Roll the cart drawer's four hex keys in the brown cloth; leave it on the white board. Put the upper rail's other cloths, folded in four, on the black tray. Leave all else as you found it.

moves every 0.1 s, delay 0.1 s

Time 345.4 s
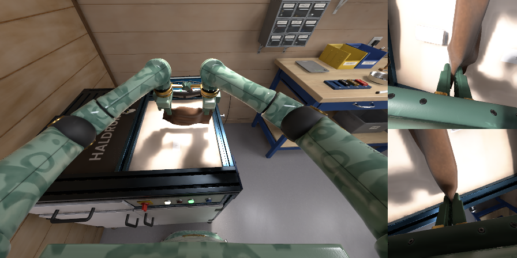C548 R516601366501598522503478598004e569557305 L473600367501598522497522402008e425562303 E500549

hold
L499499499
hold
hold
hold
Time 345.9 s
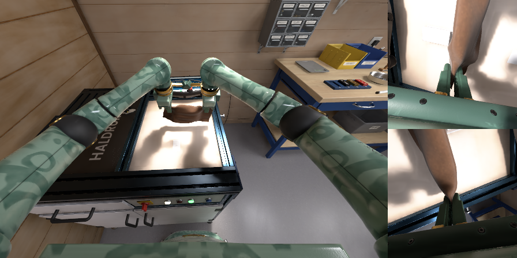C548 R516600368501597524503476597004e568557306 L473600369501597524497524403008e425562303 E500549

hold
L501499498
hold
R500499500 L500499499
hold
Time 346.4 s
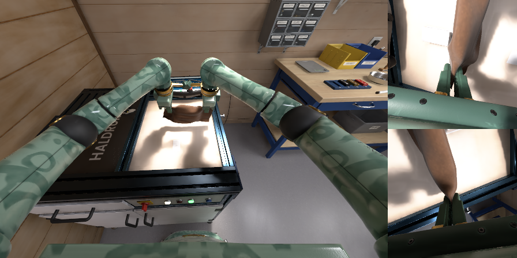C548 R516600368501597524503476597004e568557306 L474600369501597524497524403008e425562303 E500549

hold
hold
hold
hold
hold
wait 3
